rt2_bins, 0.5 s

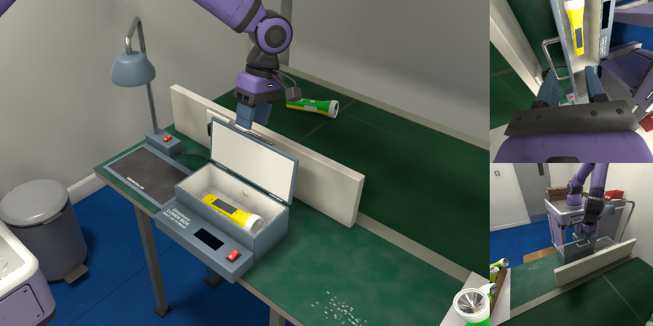R 839 -316 997, -28 0 -96, -96 -1 28, 44. Camera 230 -844 1529, 58 52 -63, 67 -75 -1

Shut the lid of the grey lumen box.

0 152 127 120 127 136 128 135
